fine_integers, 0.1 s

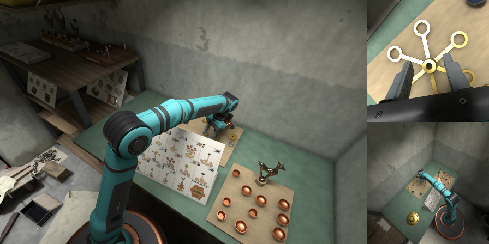R 624 -360 81, -29 33 -90, 75 67 0, 46. Camera -77 -372 805, 72 16 -67, 24 -97 2
62351,-35969,8134,-11087,-24792,-2575,4606

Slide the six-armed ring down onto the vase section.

62204,-36526,6887,-11064,-24815,-2505,4606
